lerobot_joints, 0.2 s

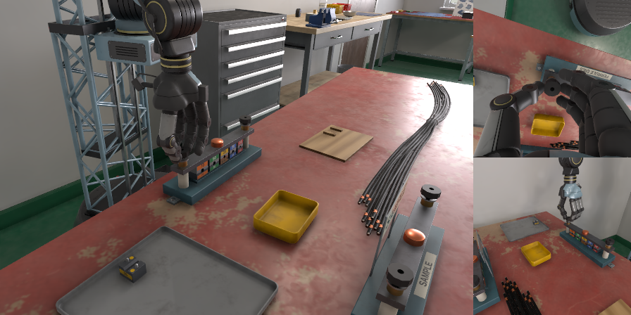R joints 81 45 42 108 -40 45 -106, 468 -477 124, -1 4 -100, 2 100 4, 27, tips 0 -26 176, 30 20 177, 0 24 178, -30 20 177. Torso joints 491. Camera 812 -1107 477, -29 84 -47, 94 34 3
{"j1.pos": 81.2, "j2.pos": 45.3, "j3.pos": 41.9, "j4.pos": 107.5, "j5.pos": -39.8, "j6.pos": 45.3, "j7.pos": -106.2, "grip.pos": 18, "thumb_x.pos": 0.0, "thumb_y.pos": -26.3, "thumb_z.pos": 175.8, "index_x.pos": 30.3, "index_y.pos": 20.0, "index_z.pos": 176.9, "middle_x.pos": 0.0, "middle_y.pos": 24.4, "middle_z.pos": 178.2, "ring_x.pos": -30.3, "ring_y.pos": 20.4, "ring_z.pos": 176.8, "t1.pos": 490.8}

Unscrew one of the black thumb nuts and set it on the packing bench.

{"j1.pos": 84.0, "j2.pos": 47.5, "j3.pos": 46.7, "j4.pos": 107.5, "j5.pos": -45.3, "j6.pos": 48.0, "j7.pos": -126.8, "grip.pos": 8, "thumb_x.pos": 0.0, "thumb_y.pos": -22.0, "thumb_z.pos": 174.8, "index_x.pos": 30.3, "index_y.pos": 21.2, "index_z.pos": 177.8, "middle_x.pos": 0.0, "middle_y.pos": 19.4, "middle_z.pos": 177.1, "ring_x.pos": -30.3, "ring_y.pos": 21.5, "ring_z.pos": 177.7, "t1.pos": 490.7}
